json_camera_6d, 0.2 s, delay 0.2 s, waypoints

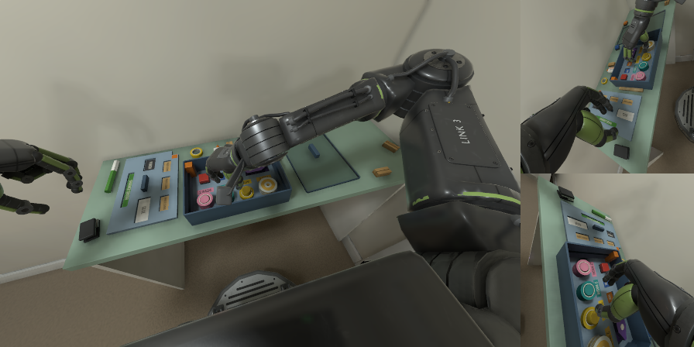R -86 22 468, 3 51 86, -89 -38 26, 46, tips 15 16 124, 23 77 125, 7 78 126, -10 40 61, -22 40 55. L -355 39 301, 0 62 78, -48 68 -55, 35, tips 15 -22 124, 24 -71 125, 6 -72 125, -10 -40 66, -22 -39 59. Base. Head -15 52. Camera 1265, 0 -62 -79
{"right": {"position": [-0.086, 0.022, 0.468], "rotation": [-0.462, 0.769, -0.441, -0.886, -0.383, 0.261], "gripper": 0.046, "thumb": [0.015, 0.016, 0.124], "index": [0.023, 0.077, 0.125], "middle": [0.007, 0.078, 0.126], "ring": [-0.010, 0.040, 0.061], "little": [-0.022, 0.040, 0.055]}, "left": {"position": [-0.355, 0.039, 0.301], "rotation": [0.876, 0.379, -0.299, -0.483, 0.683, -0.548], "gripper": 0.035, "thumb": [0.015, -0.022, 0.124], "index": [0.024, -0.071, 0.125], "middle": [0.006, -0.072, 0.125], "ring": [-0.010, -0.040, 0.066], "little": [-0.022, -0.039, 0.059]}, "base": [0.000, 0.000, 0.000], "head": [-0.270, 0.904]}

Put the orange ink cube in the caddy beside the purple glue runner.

{"right": {"position": [-0.017, -0.038, 0.497], "rotation": [-0.332, 0.847, -0.415, -0.941, -0.271, 0.200], "gripper": 0.037, "thumb": [0.015, 0.019, 0.124], "index": [0.023, 0.073, 0.125], "middle": [0.007, 0.074, 0.125], "ring": [-0.010, 0.041, 0.065], "little": [-0.021, 0.039, 0.059]}, "left": {"position": [-0.353, 0.038, 0.301], "rotation": [0.876, 0.381, -0.297, -0.483, 0.683, -0.548], "gripper": 0.035, "thumb": [0.015, -0.022, 0.124], "index": [0.024, -0.071, 0.125], "middle": [0.006, -0.072, 0.125], "ring": [-0.010, -0.040, 0.065], "little": [-0.021, -0.039, 0.059]}, "base": [0.000, 0.001, 0.000], "head": [-0.270, 0.904]}
